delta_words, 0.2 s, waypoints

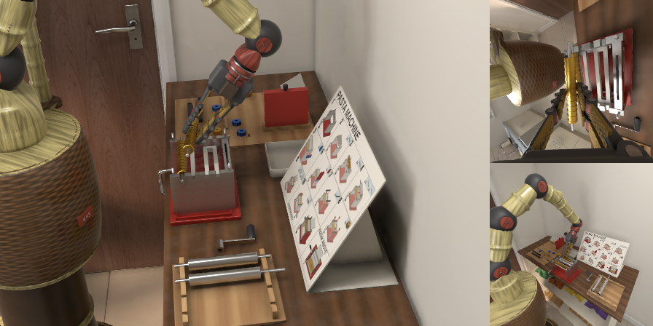R -156 829 1504, -61 79 -2, 79 61 -5, 24. Base. Camera 1026, -2 52 85, 100 5 0

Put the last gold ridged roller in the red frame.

R left 3 down 22 away 14 ccw 6 tipleft 1 close 8 B500500500
